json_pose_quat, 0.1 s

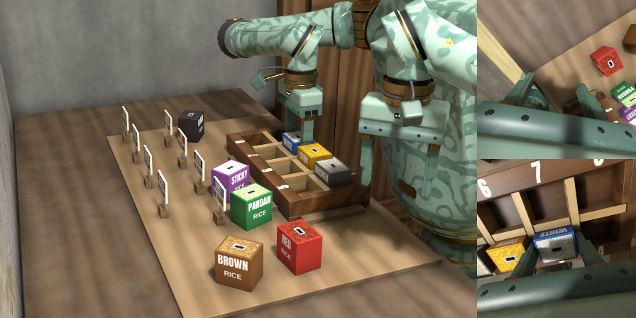R 358 -131 67, 0 0 -100, -2 -100 0, 63. L 393 245 160, 1 0 -100, 70 -71 0, 74. Base. Camera 865 855 541, -32 -85 -42, -93 36 -1
{"right": {"position": [0.358, -0.131, 0.067], "rotation": [0.002, 1.000, -0.010, 0.000], "gripper": 0.063}, "left": {"position": [0.393, 0.245, 0.160], "rotation": [0.001, -0.926, -0.378, -0.004], "gripper": 0.074}, "base": [0.000, 0.000, 0.000]}

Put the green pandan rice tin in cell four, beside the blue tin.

{"right": {"position": [0.358, -0.132, 0.076]}, "left": {"rotation": [0.001, -0.926, -0.377, -0.005]}}
